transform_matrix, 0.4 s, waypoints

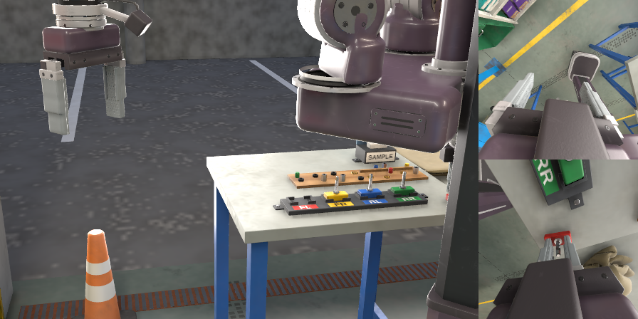R -24 -424 36, -1 -1 -100, 57 -82 0, 24. L 322 432 357, 0 0 -100, 0 -100 0, 94. Base. Camera -262 970 562, 50 -80 -33, -85 -53 1
right matrix: 0.820 0.572 -0.008 -0.024 0.572 -0.820 -0.006 -0.424 -0.010 0.001 -1.000 0.036; gripper: 0.024
left matrix: 1.000 0.000 -0.001 0.322 0.000 -1.000 0.001 0.432 -0.001 -0.001 -1.000 0.357; gripper: 0.094
base: 0.000 0.000 0.000

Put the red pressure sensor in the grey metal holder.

right matrix: 0.820 0.572 0.000 -0.024 0.572 -0.820 -0.002 -0.424 -0.001 0.001 -1.000 0.036; gripper: 0.000
left matrix: 1.000 0.000 -0.001 0.321 0.000 -1.000 0.000 0.432 -0.001 0.000 -1.000 0.357
